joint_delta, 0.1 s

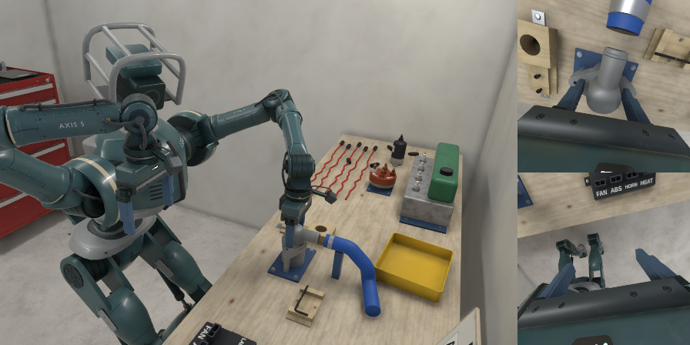R joints 8 132 28 122 144 -93 41, 270 -265 1060, 0 0 -100, 0 -100 0, 110. L joints 116 17 -116 88 -64 75 61, 480 54 871, 0 0 -100, -2 -100 0, 66. Torso joints 247. Base. Camera 735 -789 1480, -36 83 -43, 91 41 3

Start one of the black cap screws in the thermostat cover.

L503501502499502503499500 B500500500
